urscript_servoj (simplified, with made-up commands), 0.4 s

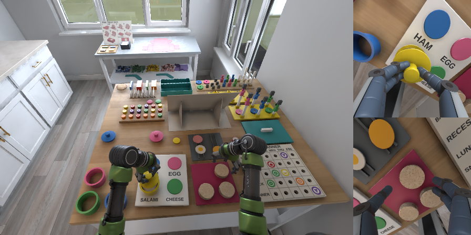R joints 14 6 110 -143 97 -59, 510 -258 944, 0 0 -100, -56 -83 0, 82, tips 0 -50 146, 12 49 147, -12 49 147. L joints -10 0 123 28 -95 140, 453 106 978, -2 3 -100, 51 -86 -4, 14, tips 0 17 145, 12 -13 145, -12 -16 146. Torso joints 683. Base. Camera 115 -4 1691, 70 -3 -71, -5 -100 0
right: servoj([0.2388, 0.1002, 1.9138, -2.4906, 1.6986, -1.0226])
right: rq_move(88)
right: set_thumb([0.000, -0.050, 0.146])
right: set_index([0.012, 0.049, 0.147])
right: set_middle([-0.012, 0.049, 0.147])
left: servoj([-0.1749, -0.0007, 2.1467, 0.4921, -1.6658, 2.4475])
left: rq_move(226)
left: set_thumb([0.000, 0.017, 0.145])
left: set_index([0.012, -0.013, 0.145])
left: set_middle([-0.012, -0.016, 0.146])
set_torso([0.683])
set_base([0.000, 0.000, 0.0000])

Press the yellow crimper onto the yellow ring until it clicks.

left: servoj([-0.1497, -0.0511, 2.1086, 0.5251, -1.5813, 2.3907])
left: rq_move(255)
left: set_thumb([0.000, 0.006, 0.141])
left: set_index([0.012, -0.006, 0.142])
left: set_middle([-0.012, -0.003, 0.141])
set_base([0.000, 0.000, 0.0001])
